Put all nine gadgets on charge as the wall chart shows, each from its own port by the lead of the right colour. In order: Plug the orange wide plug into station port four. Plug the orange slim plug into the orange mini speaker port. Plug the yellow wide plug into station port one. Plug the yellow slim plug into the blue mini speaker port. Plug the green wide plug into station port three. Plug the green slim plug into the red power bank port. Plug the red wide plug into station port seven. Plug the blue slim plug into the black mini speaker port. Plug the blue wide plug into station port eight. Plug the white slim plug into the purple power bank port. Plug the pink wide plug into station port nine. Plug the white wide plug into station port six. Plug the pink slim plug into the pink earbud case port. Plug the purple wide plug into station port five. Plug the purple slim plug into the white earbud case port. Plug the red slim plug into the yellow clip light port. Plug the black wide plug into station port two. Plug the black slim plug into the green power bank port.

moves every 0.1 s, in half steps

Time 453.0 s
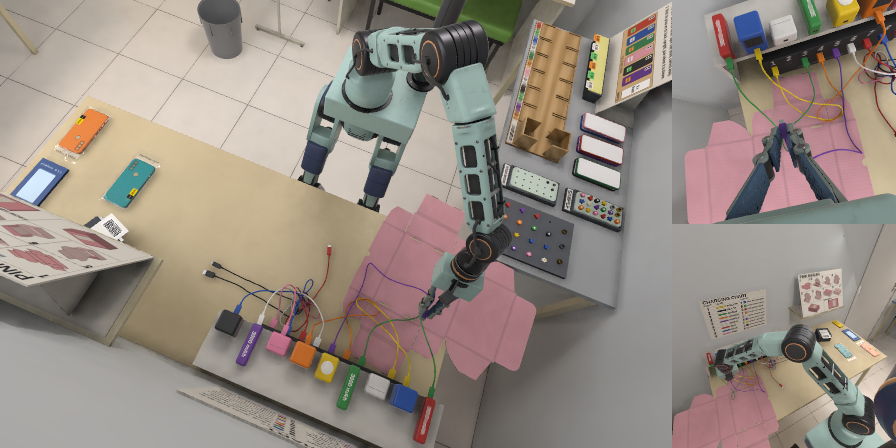C567 R581734288486594470408499539011e563621378

R409522414497498499500
R405522416e443554450
R416520419
R435516427
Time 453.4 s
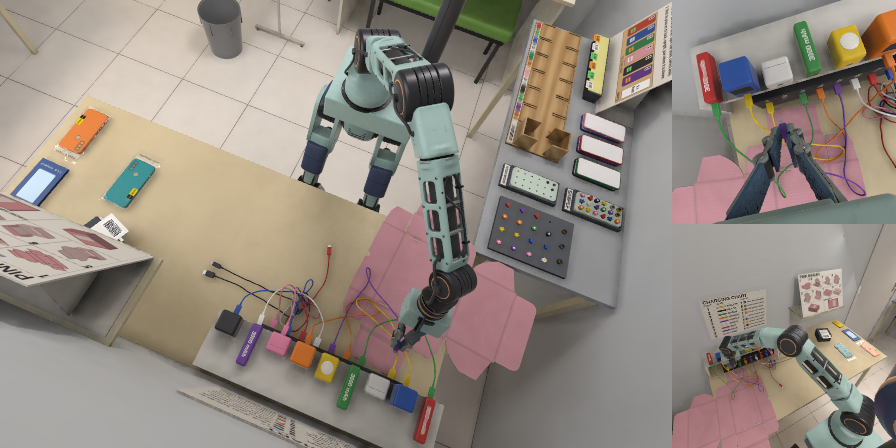C567 R563738269487594469408500538011e553634367

R459508450
R480504473
R488502484
R492502486
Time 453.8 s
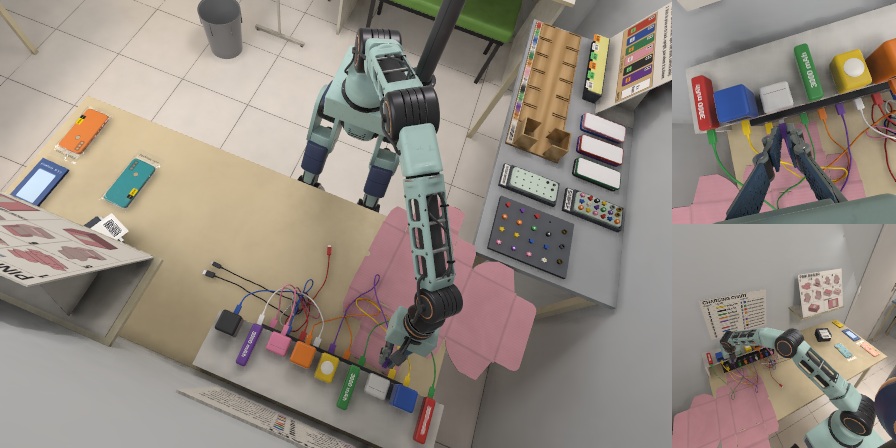C567 R558740261487594469408500538011e550641363

R494502490
R497502495
R498500497
hold
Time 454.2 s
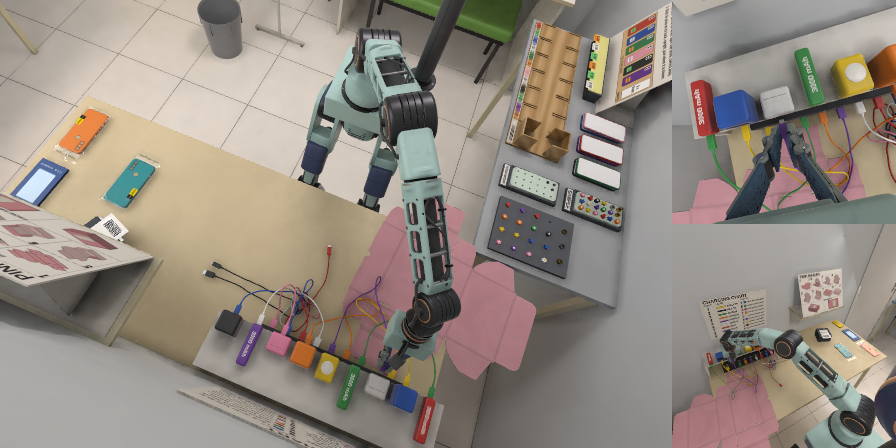C567 R557740259487594468408500539011e550643362

R499500498
hold
hold
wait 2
R498500497
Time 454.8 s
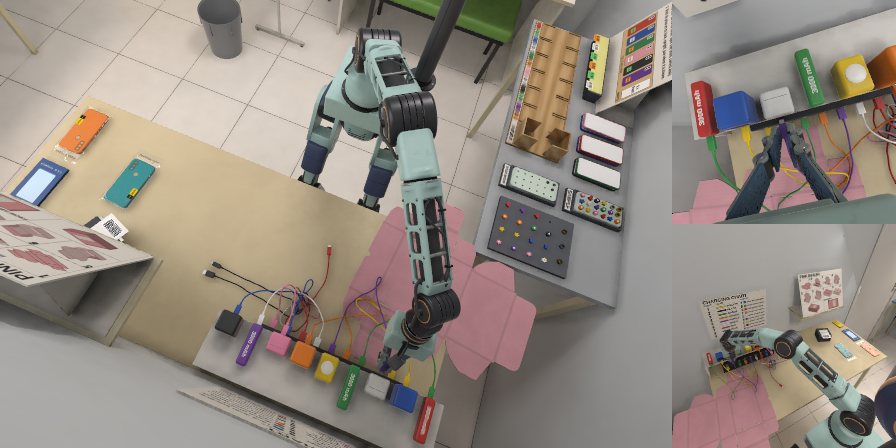C567 R557740259487594468408500539011e550643362

R496500493501498502500
R495500491
R497500490500500500500
R496500489
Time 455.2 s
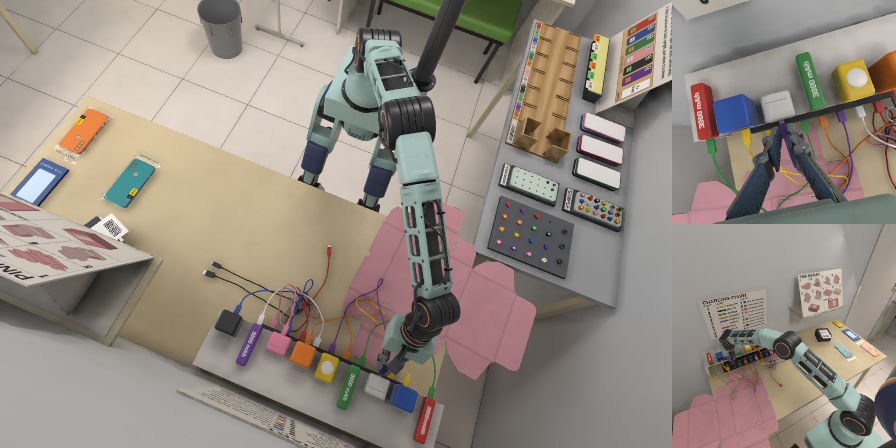C567 R556740258487594469408499538011e550645361

R495502487
R493502483
R492502482
R492502482
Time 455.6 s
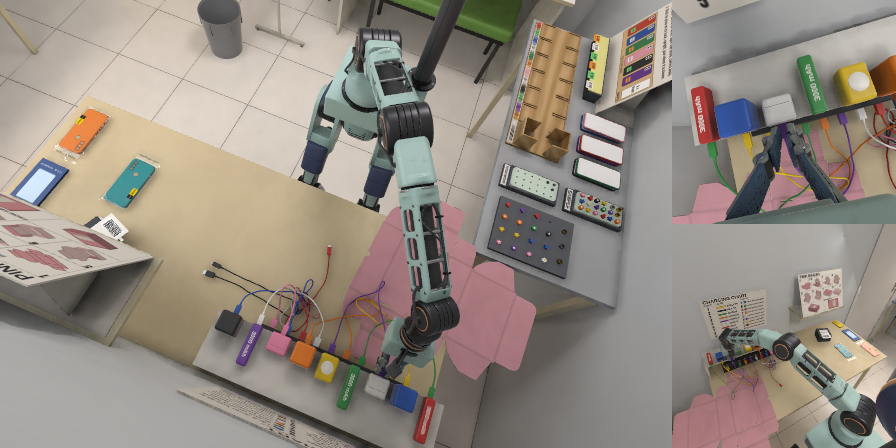C567 R555740256487594470408499538011e550648360

R491502480
R499502498500500500500
R499502498496500500500
hold
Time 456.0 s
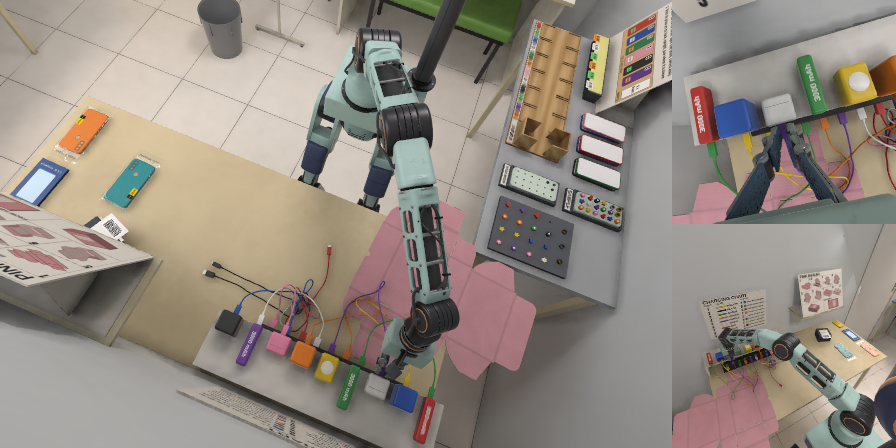C567 R555740256487594470408500538011e550647360

hold
hold
R498502497500500500500
R500500500
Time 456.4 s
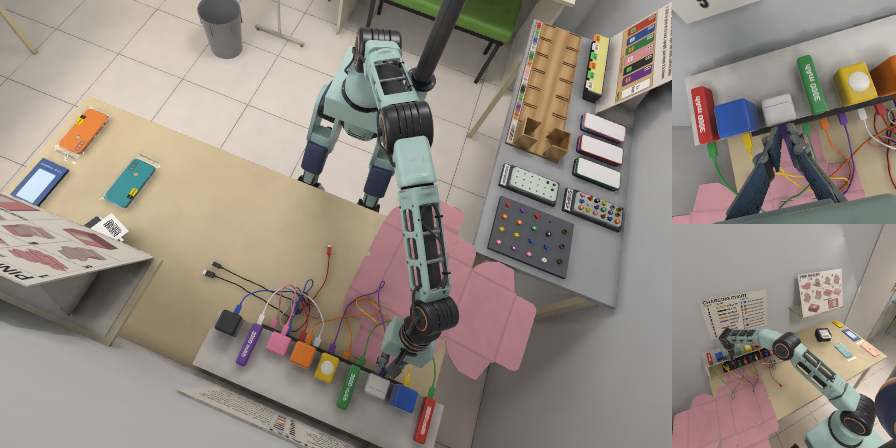C567 R555740256487594470407500538011e550647360

hold
hold
hold
R500500500500500500515
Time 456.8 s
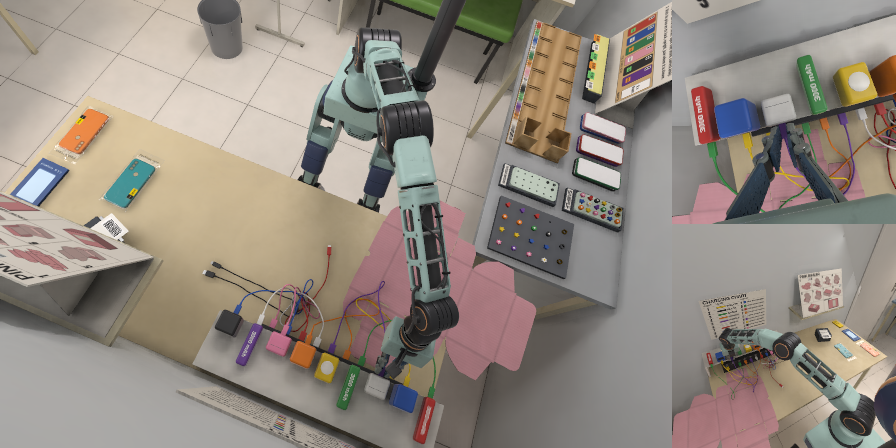C567 R555740256487594469407500538011e550647360

R500500500500500500510
hold
hold
hold
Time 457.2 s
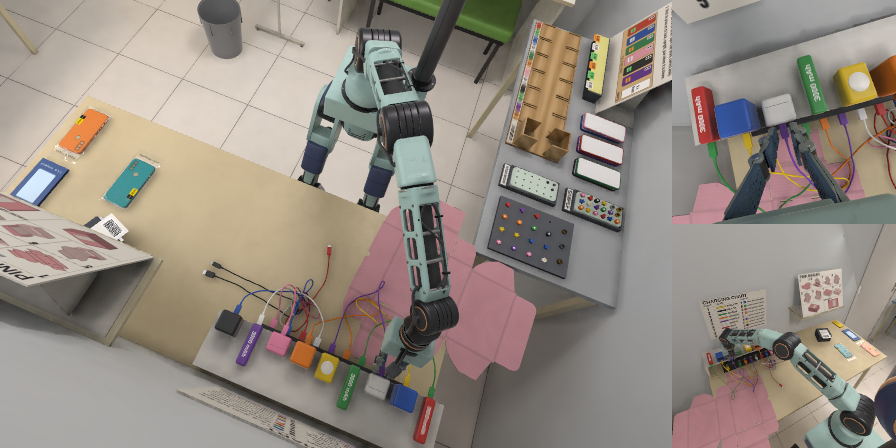C567 R555740256487594469407500538021e550647360

R503492510
R508480521498500501500
R507474524
R501478525500502500500
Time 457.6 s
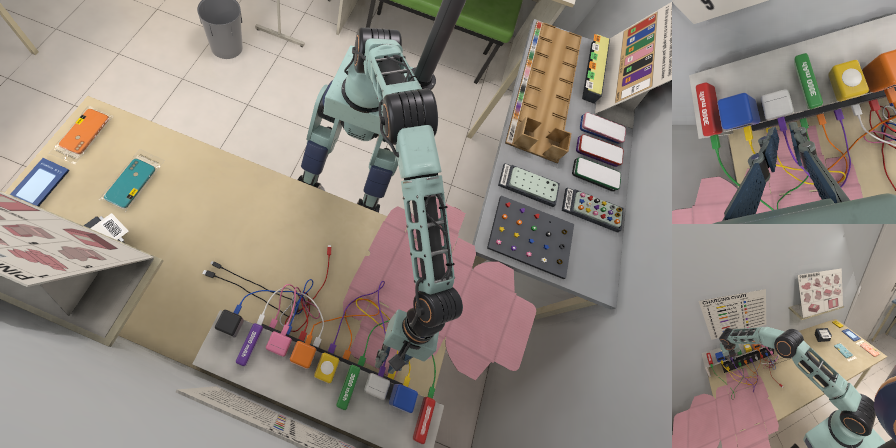C567 R556736260487594468407500538021e550641363

R485482550502518499500
R473480585500538500500
R468484600500556500500
R466498593500572500500
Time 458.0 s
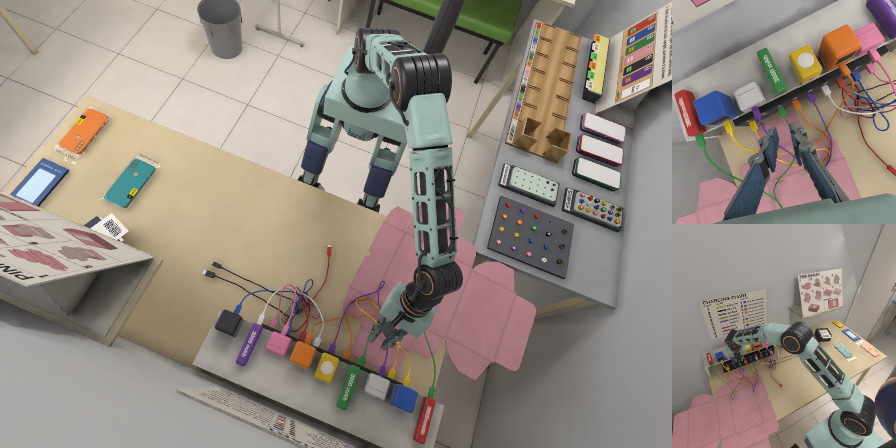C567 R552733275480594472420500560021e553627372

R464508581500578500500
R465506580500580500500
R465504583502582499500
R466506582502582499500
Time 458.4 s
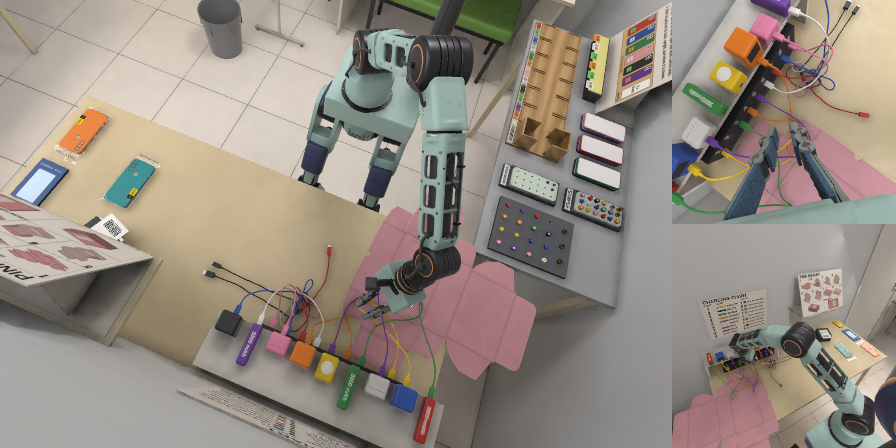C567 R544734293468594488467501594021e559622376

R465508580502580499500
R466506582500580500500
R466506582501578502500
R467508579502578499500e488494503
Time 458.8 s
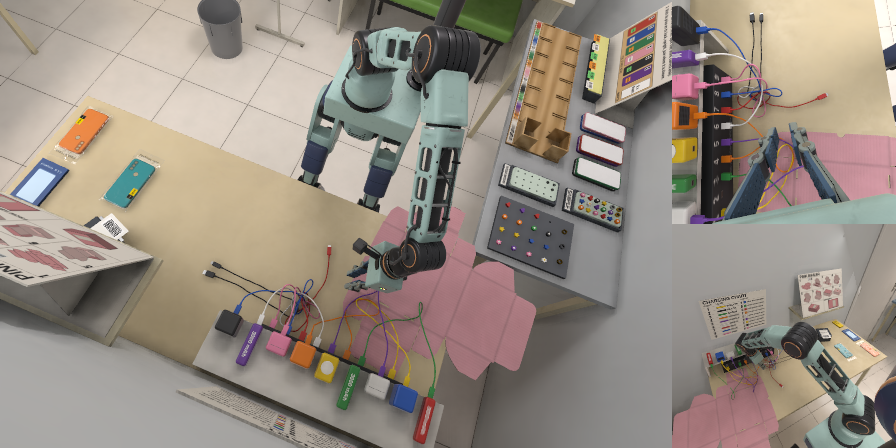C567 R536735311467594507526501597021e561620378

R466508582502580499500e481492504
R467506579502578499500
R470510580500580500500
R468520576500580500500
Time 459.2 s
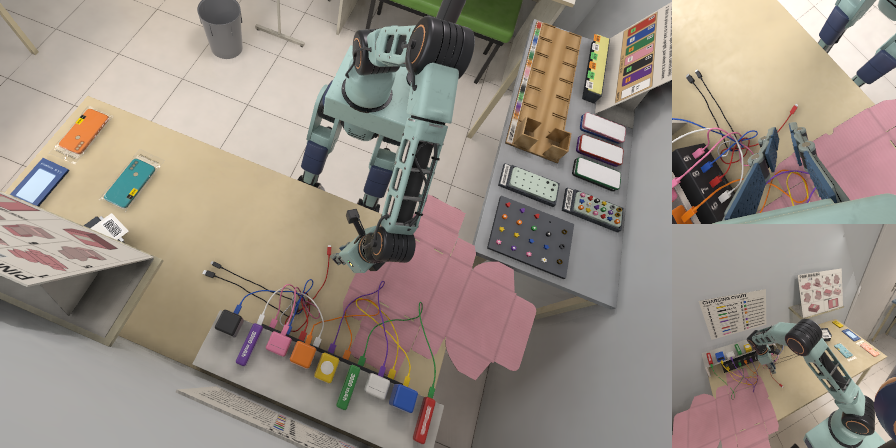C567 R529737328478594524576501565021e557618380

R473538569502578499500
R477560557502578499500
R485580534500564500500
R493594516500548500500
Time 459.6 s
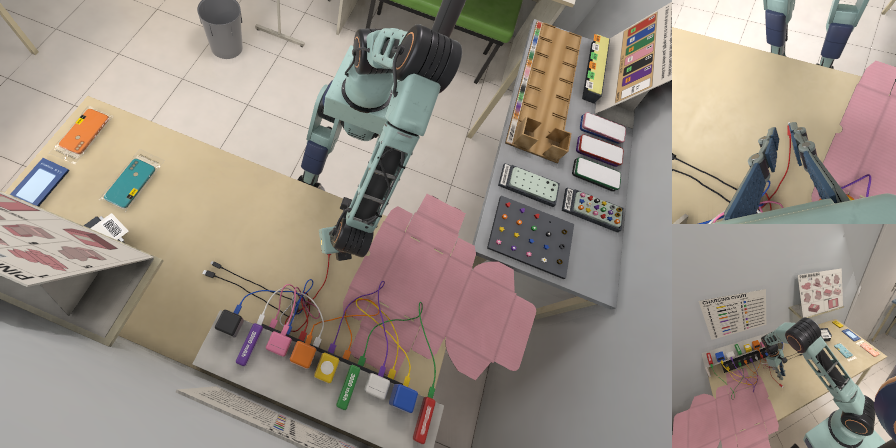C567 R524749340495594533599500515021e552622375

R499584505500526500500
R500558500500510500500
R500530500
R499514498
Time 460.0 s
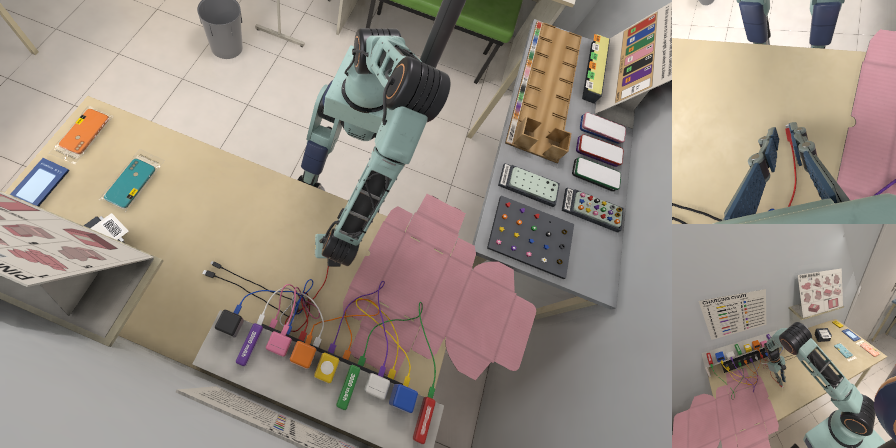C567 R523763340499594534600500502021e551631368

R500506500
hold
hold
R500500500
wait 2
R502502499
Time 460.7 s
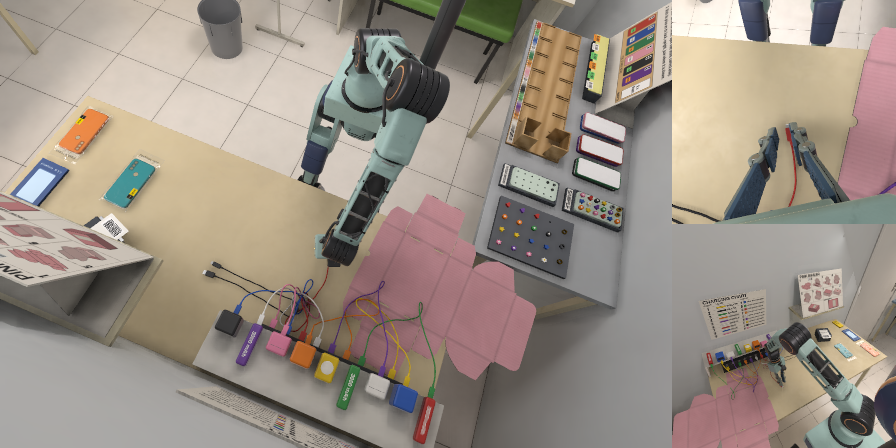C567 R523764340499594534600500502021e551631368

R502504496500502500500
R503508494500504500500
R501508495500504500500
R501508495500504500500
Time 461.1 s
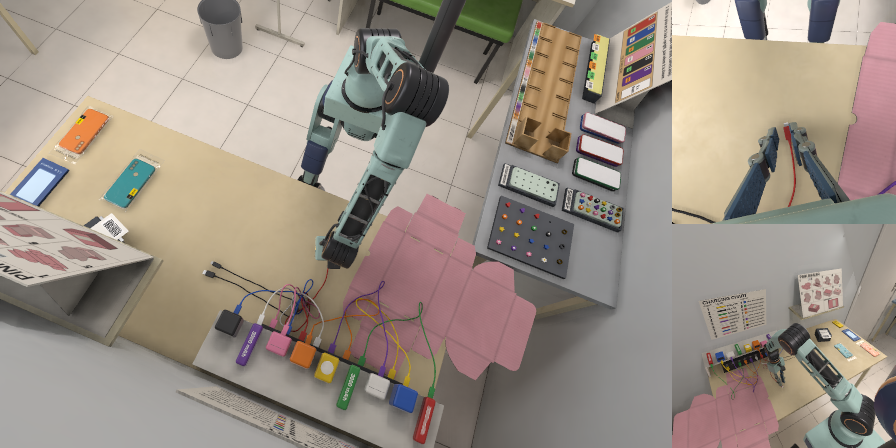C567 R524765339500594534600500500021e551633367

R503508494500504500500
R503510494500504500500
R504508495500504500500
R502508496500504500500
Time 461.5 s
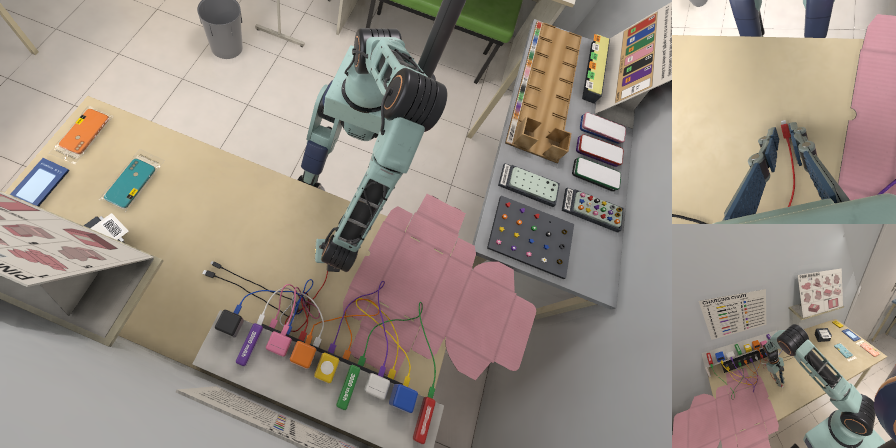C567 R525767338501594534600500497021e550635366

R502510496
R501512497
R500510500
R498510501
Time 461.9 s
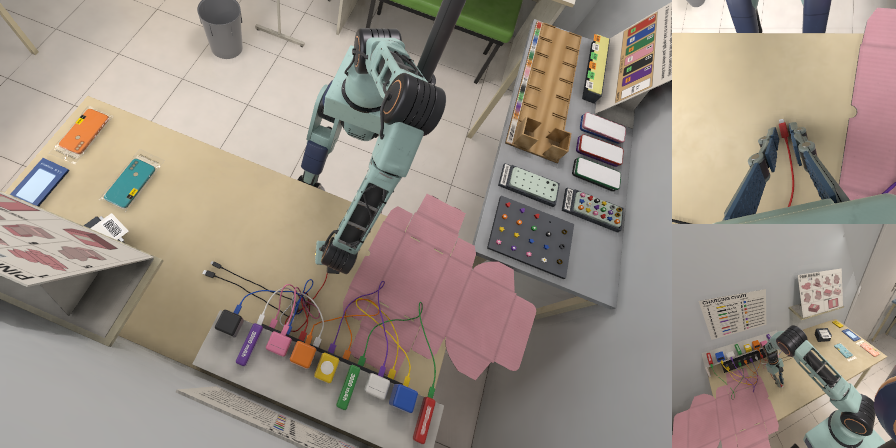C567 R525769338501594534600500496021e550637365

R498510501
R500512500
R500500500
hold
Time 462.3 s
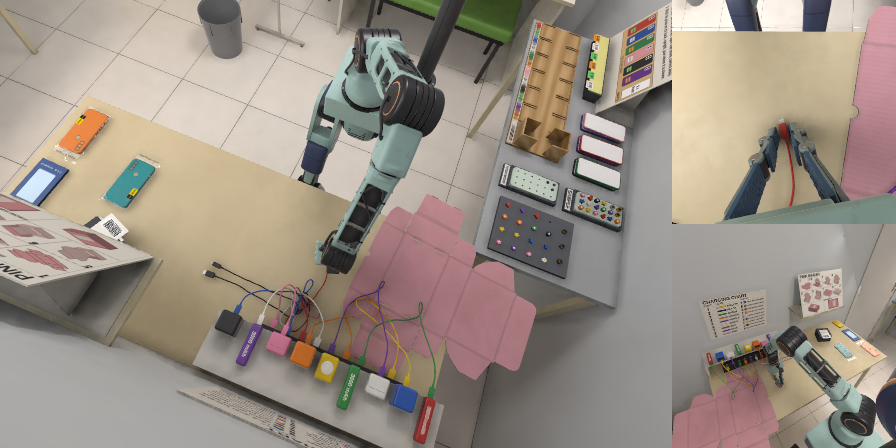C567 R525770338501594534600500496021e550637365

hold
hold
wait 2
R500500500500500500479
hold
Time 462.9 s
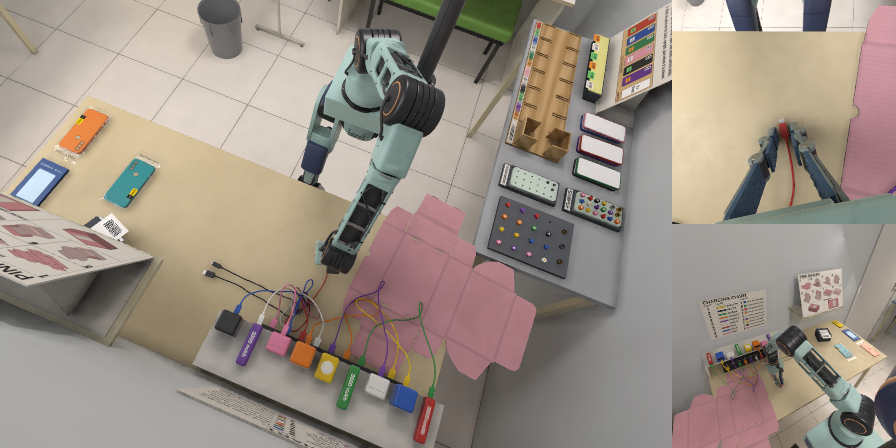C567 R525770338501594534600500496021e550637365

hold
hold
hold
hold
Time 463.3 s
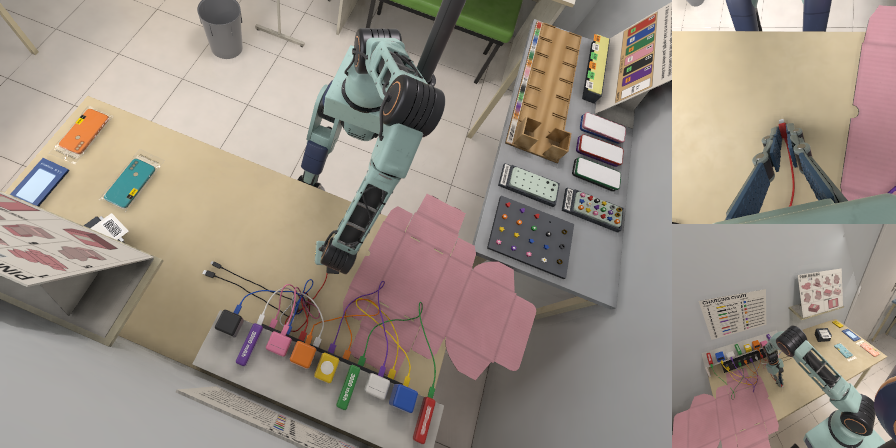C567 R525770338501594534600500496011e550637365

hold
hold
R502476496500486500500
R507450492500468500500
R512434484500448500500
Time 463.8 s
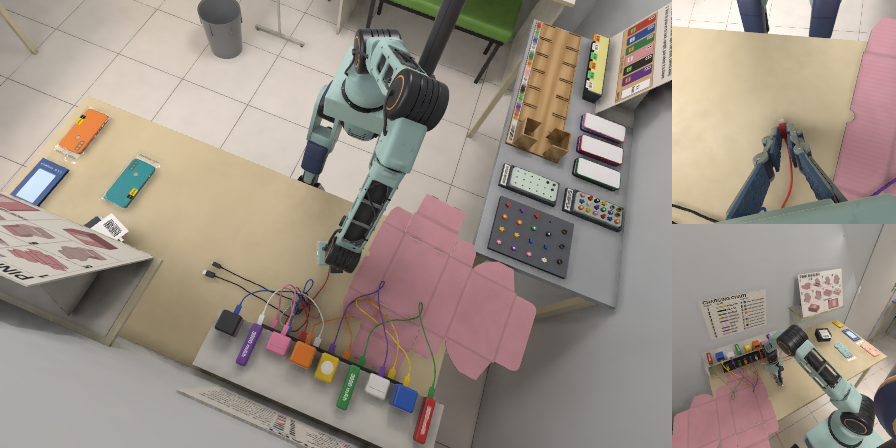C567 R525765337498594533600500507011e552634367

R515432478502434499500
R516440472503426501500
R517450469501426502500
R518454467500428500500
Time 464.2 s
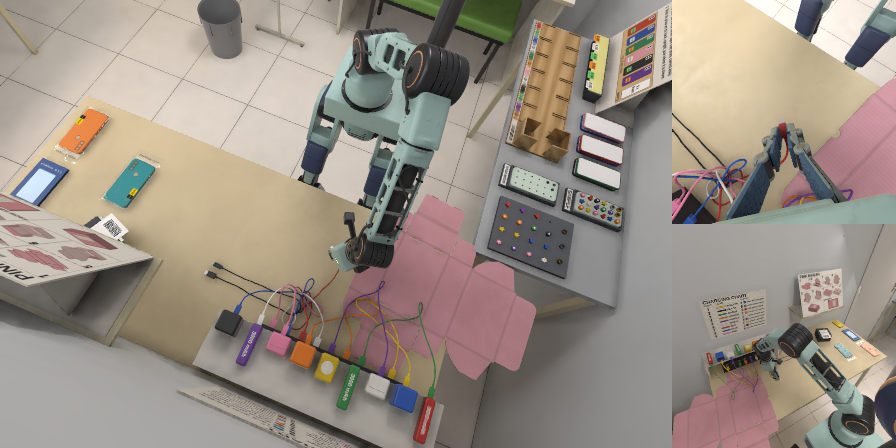C567 R529752331481594528582500557011e559625374

R517456462502426499500
R514464457500426500500
R513468451500426500500
R512472449500426500500
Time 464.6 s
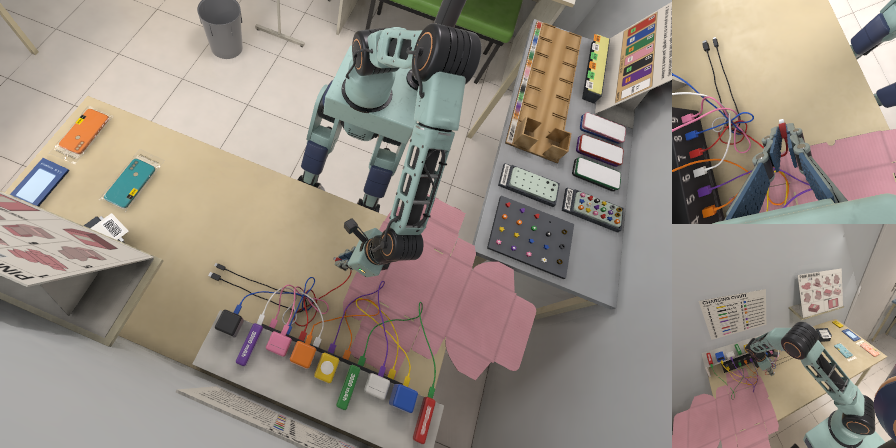C567 R532743322469594513539500592011e561620379

R509478448500426500500
R507484448500426500500
R504488447500426500500e475488510
R503490445500426500500e467488507
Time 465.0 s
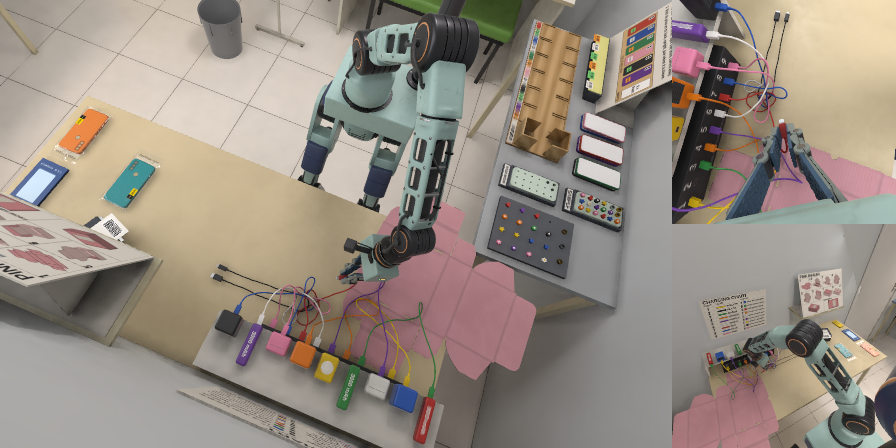C567 R534739311467594495484499599011e558617381

R502492443500426500500
R501494442499426498500
R497496439499426498500
R487498422499424498500
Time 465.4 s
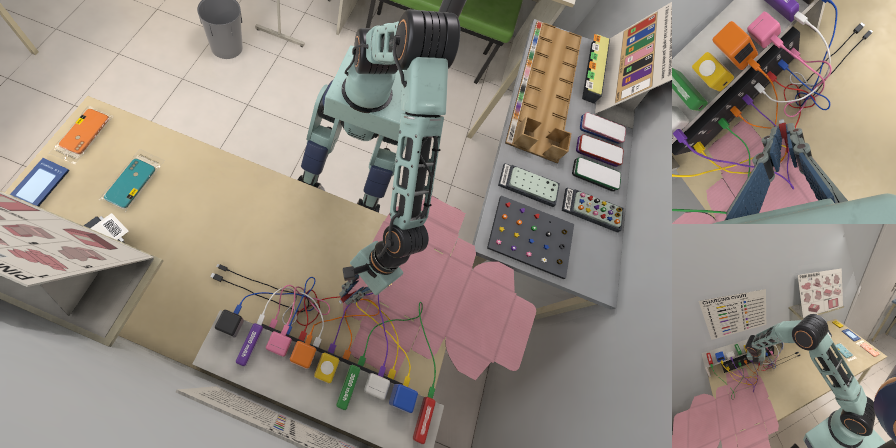C567 R534738298475594478433500575011e550616381

R480502405500428500500
R473508405500444500500
R471510418499464498500
R478508441499482498500
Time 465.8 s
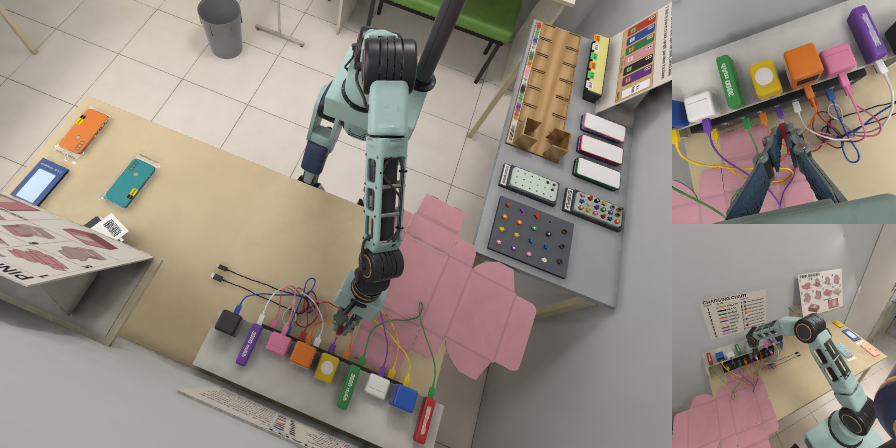C567 R529739278486594470409500541011e535626373

R486506469
R494504482
R495502487498500501500
R495502491
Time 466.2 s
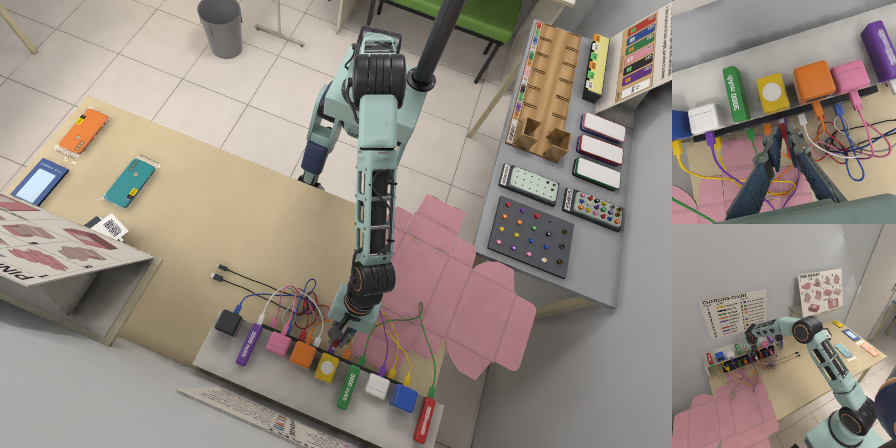C567 R527740273487594469408500539011e534630370

R497500495
R500500496
hold
hold
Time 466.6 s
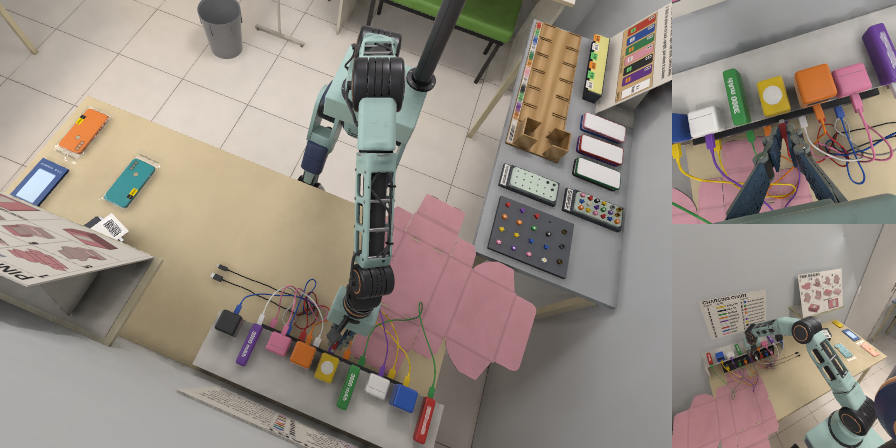C567 R527740272487594469408500539011e533631370

hold
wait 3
R499500498
R497498495500498500500
R498498492
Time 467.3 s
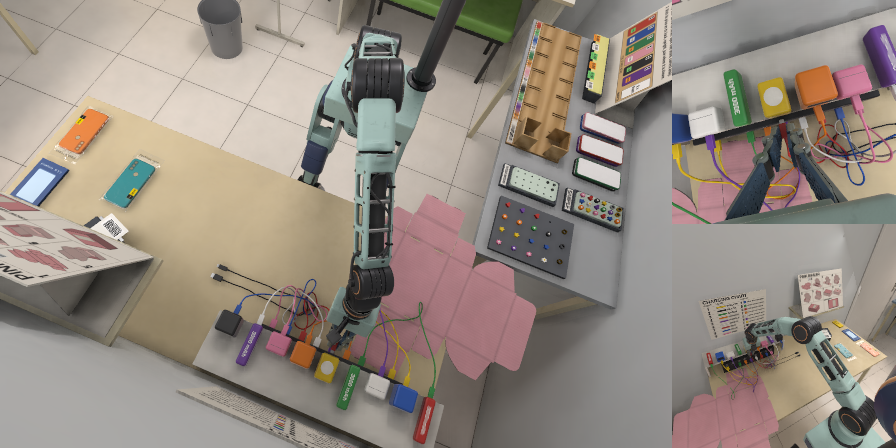C567 R527740271487594469407500538011e533631370

R497498490
R497500490
R498502492
R497500490
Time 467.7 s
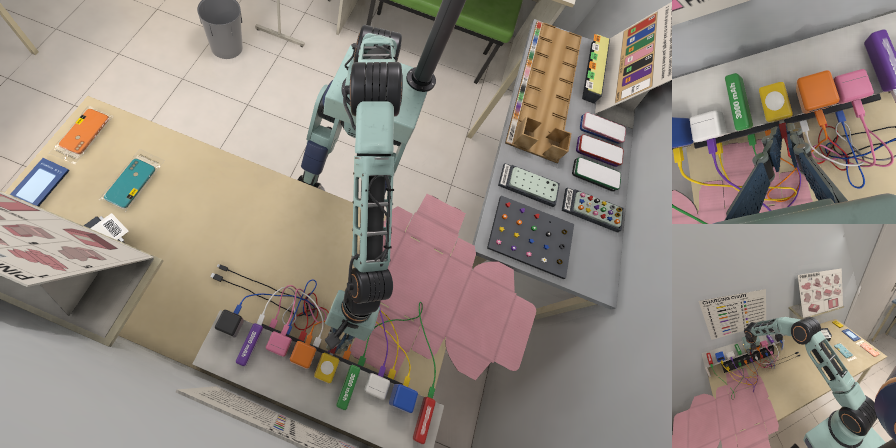C567 R526739270487594469407500538011e533632369

R496500489
R495502487497500499500
R494502485
R493502483
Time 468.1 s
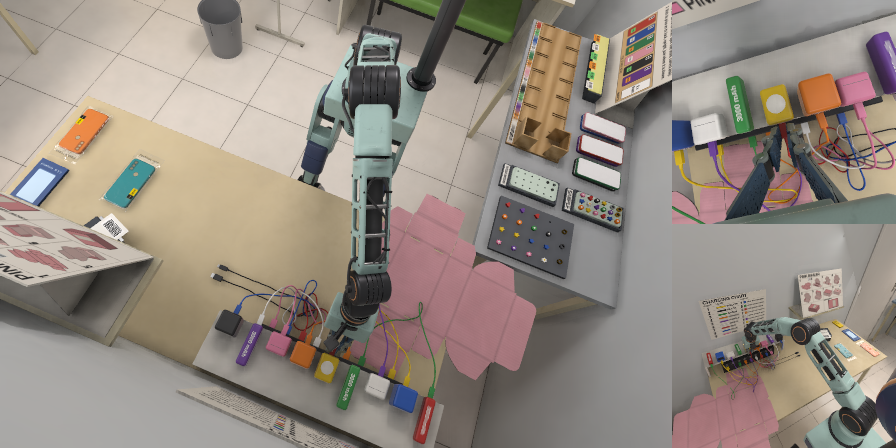C567 R526739268488594469407500538011e532634368

R493500483
R491500480
R499502498500500500500
R499502498497500502500
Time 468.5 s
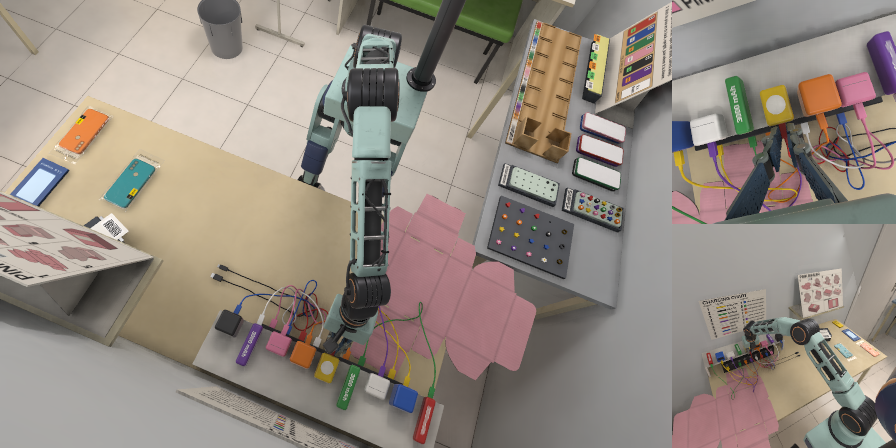C567 R526739268488595470407500538011e532635367

hold
hold
hold
hold
R500500500500500500500
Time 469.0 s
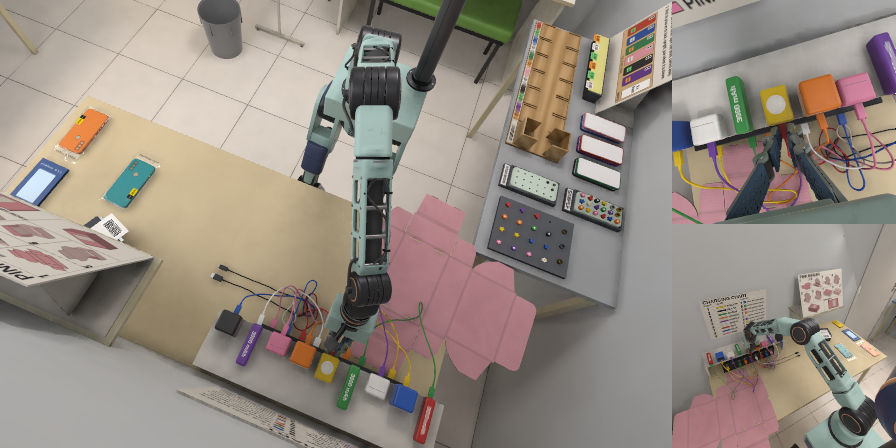C567 R526740268487594470407500538011e532634368

hold
hold
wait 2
R500500500500500500514
R500500500500500500510
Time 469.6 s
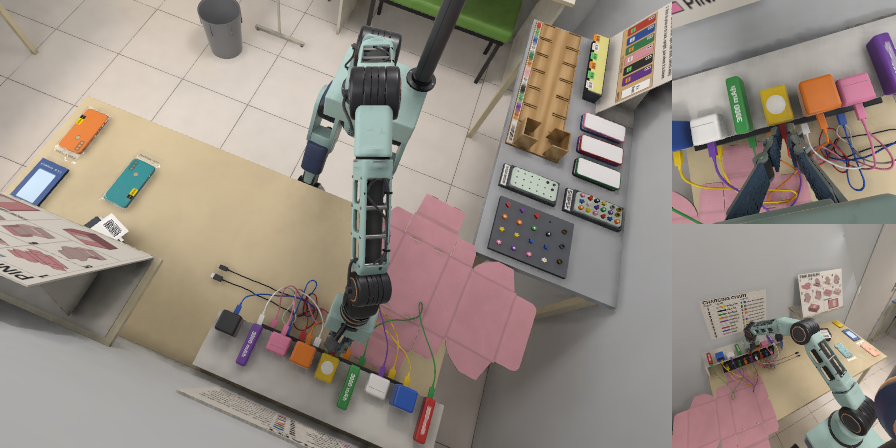C567 R526739268487594470407500538014e532634368

hold
hold
R502496503
R505484513497500499500
